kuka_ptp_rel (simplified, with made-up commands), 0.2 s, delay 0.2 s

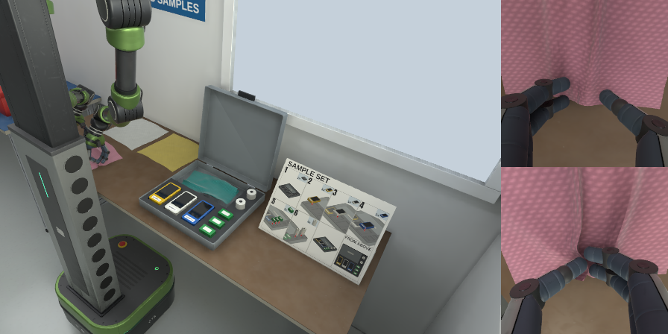R joints -71 11 57 39 -79 67, 145 178 15, 1 0 -100, 99 -14 1, 0, tips 0 -6 141, 12 8 144, -12 12 145. L joints 39 -21 93 -28 -100 -45, 179 368 35, 0 0 -100, -99 14 0, 33, tips 0 26 145, 12 -25 147, -12 -24 147. Torso joints 824. Base. Camera -579 -1056 982, 70 40 -59, 55 -83 9

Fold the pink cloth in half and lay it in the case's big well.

R: SET_thumb({thumb_x 0.0, thumb_y 1.0, thumb_z -0.8})
L: PTP_REL {A1 0.07, A2 0.00, A3 -0.10, A4 -0.02, A5 0.12, A6 -0.01}
L: GRIP(48.7)
L: SET_thumb({thumb_x 0.0, thumb_y 2.4, thumb_z 0.0})
L: SET_index({index_x 0.0, index_y -2.1, index_z 0.0})
L: SET_middle({middle_x 0.0, middle_y -2.0, middle_z 0.0})
